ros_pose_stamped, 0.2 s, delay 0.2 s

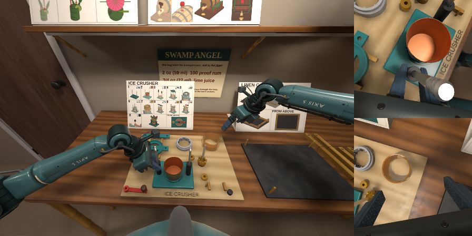R 558 -245 184, 30 18 -94, 49 -87 -1, 105. L 407 87 91, 12 -45 -88, -97 -25 0, 21. Base. Camera 116 2 552, 80 2 -61, 2 -100 0
right_pose: {position: {x: 0.5582, y: -0.2451, z: 0.1843}, orientation: {x: -0.952, y: -0.249, z: -0.170, w: 0.052}}
right_gripper: {position: 0.1049}
left_pose: {position: {x: 0.4065, y: 0.0872, z: 0.0909}, orientation: {x: 0.769, y: -0.592, z: 0.190, w: 0.148}}
left_gripper: {position: 0.0208}
base: {forward: 0.0000, left: 0.0000, turn_left: 0.000}

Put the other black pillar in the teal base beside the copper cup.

right_pose: {position: {x: 0.5583, y: -0.2451, z: 0.1842}, orientation: {x: -0.952, y: -0.249, z: -0.170, w: 0.052}}
left_pose: {position: {x: 0.4066, y: 0.0872, z: 0.0889}, orientation: {x: 0.770, y: -0.592, z: 0.187, w: 0.150}}
left_gripper: {position: 0.0378}
base: {forward: -0.0001, left: -0.0001, turn_left: 0.000}
